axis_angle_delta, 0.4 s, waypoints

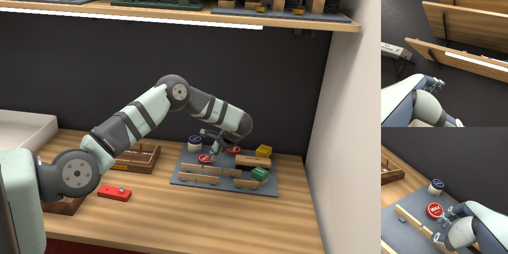R 290 -686 876, 17 25 -95, 83 -56 0, 16, tips 12 25 104, 20 54 105, 5 53 105, -9 34 56. L 541 139 1187, 17 -97 -14, -91 -10 -41, 81, tips 13 10 103, 18 -89 104, 3 -89 105, -11 -90 102. Base. Camera -624 -150 1496, 81 -40 -43, -42 -91 4

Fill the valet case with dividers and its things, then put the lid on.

right position: 0.4 -0.2 -3.8; gripper: 1.0; thumb: 0.0 0.4 0.0; index: 0.0 -0.5 0.0; middle: 0.0 -0.5 0.0; ring: 0.0 0.0 0.0
left position: 0.0 0.0 0.0; rotation: -0.69 -0.72 0.07 0.1
base: 0.0 0.0 0.0
